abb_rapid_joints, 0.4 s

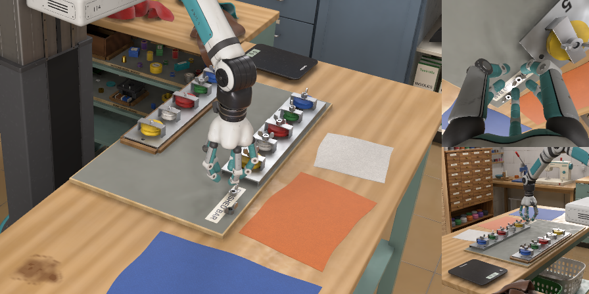R joints 17 63 67 1 51 -17, 699 -198 60, 0 1 -100, 100 -2 0, 42, tips 0 -29 147, 28 -9 147, 17 24 147, -17 24 147, -28 -9 147. Torso joints 806. Camera 1429 -1388 997, -45 72 -53, 82 57 7
MoveAbsJ [17.4,62.6,67.0,0.5,50.5,-16.9], vmax, fine, tool0;
g_MoveTo 42.3;
Set_thumb [0.0,-29.4,146.5];
Set_index [27.6,-9.1,146.6];
Set_middle [17.0,23.7,146.8];
Set_ring [-16.9,23.5,146.9];
Set_little [-27.9,-8.9,146.9];
Set_torso [805.7];

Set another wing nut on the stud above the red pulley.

MoveAbsJ [17.4,66.8,60.7,0.0,52.3,-19.9], vmax, fine, tool0;
g_MoveTo 31.9;
Set_thumb [0.0,-24.4,146.5];
Set_index [22.6,-7.1,146.6];
Set_middle [14.0,18.7,146.8];
Set_ring [-13.9,19.5,146.9];
Set_little [-22.9,-6.9,146.9];
